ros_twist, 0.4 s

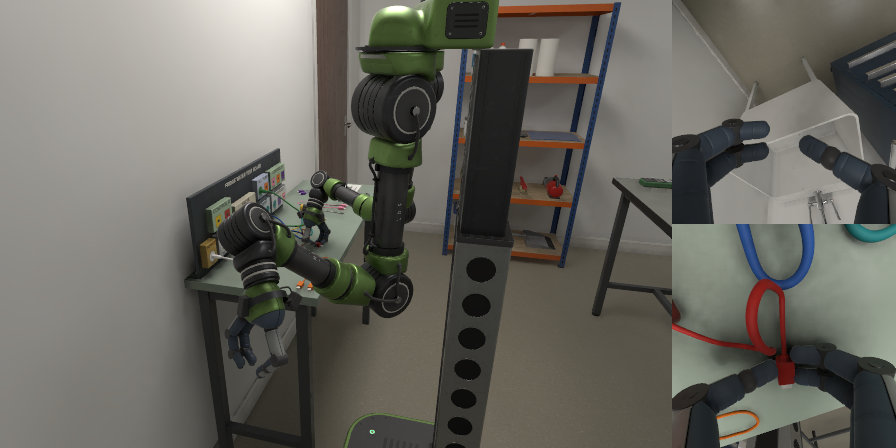R 418 -361 864, -10 4 -99, -41 -91 0, 10, tips 0 -13 127, 12 14 130, -12 15 130. L 253 520 1052, 9 28 -96, -85 52 7, 27, tips 0 22 129, 12 -21 131, -12 -21 130. Base. Camera -27 1039 1544, 24 -90 -37, -97 -26 0

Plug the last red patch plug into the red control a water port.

right_twist: {linear: {x: -0.001, y: 0.000, z: 0.142}, angular: {x: 0.00, y: -0.02, z: 0.00}}
right_gripper: {position: 0.000}
right_thumb: {thumb_x: 0.000, thumb_y: 0.000, thumb_z: 0.000}
right_index: {index_x: 0.000, index_y: 0.000, index_z: 0.000}
right_middle: {middle_x: 0.000, middle_y: 0.000, middle_z: 0.000}
left_twist: {linear: {x: 0.000, y: -0.001, z: 0.000}, angular: {x: 0.00, y: 0.00, z: 0.00}}
left_gripper: {position: 0.027}
left_thumb: {thumb_x: 0.000, thumb_y: 0.000, thumb_z: 0.000}
left_index: {index_x: 0.000, index_y: 0.000, index_z: 0.000}
left_middle: {middle_x: 0.000, middle_y: 0.000, middle_z: 0.000}
cmd_vel: {linear: {x: 0.000, y: 0.000}, angular: {z: 0.000}}
